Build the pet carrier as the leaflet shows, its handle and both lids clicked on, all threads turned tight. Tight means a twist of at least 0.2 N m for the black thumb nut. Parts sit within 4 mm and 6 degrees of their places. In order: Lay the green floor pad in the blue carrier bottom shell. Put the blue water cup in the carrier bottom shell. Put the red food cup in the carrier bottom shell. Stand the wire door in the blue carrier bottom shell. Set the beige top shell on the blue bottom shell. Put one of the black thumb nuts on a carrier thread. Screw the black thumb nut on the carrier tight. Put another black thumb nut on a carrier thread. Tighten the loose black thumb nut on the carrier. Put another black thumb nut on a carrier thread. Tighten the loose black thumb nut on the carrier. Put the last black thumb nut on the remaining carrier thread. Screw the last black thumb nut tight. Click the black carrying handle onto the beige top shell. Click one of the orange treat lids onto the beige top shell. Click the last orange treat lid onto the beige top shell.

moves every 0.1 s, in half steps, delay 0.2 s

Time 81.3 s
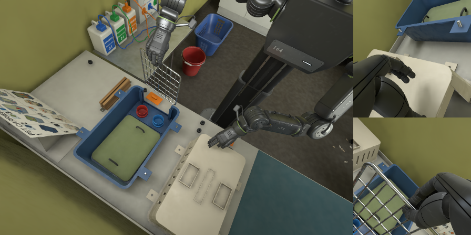C563 R497620367500600500454500411000t511539603i517542604m504544605r490536601l477541592e526567460 L567678313499600502587500549066t512500604i520422606m505422605r492466556l482467550e663647324

R496504524
R499500514500504500500
Rr500500499
R504496502
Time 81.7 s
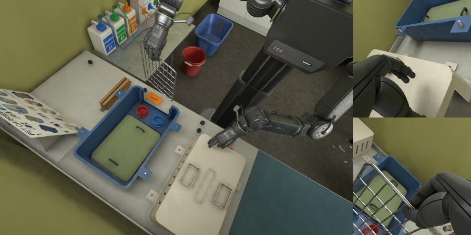C563 R495622373500600500449500414000t511539603i517542604m504544605r490537602l477541592e529563463 L567678313499600502587500549066t512500604i520422606m505422605r492466556l482467550e662647324

Rr500499499
Rr501498499l501499499
hold
Rr500500501
